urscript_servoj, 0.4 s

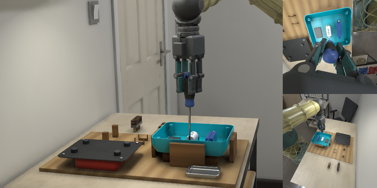R joints 130 23 72 108 -55 -79 16, 597 69 1084, 0 1 -100, -87 50 1, 31. Torso joints 528. Base. Camera 394 1362 1339, 25 -95 -20, -97 -25 -4
servoj([2.2643, 0.3946, 1.2634, 1.8885, -0.9601, -1.3747, 0.2837])
rq_move(185)
set_torso([0.528])
set_base([0.000, 0.000, 0.0000])

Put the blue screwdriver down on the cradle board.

servoj([2.2674, 0.3932, 1.2643, 1.8842, -0.9564, -1.3787, 0.2803])
rq_move(254)
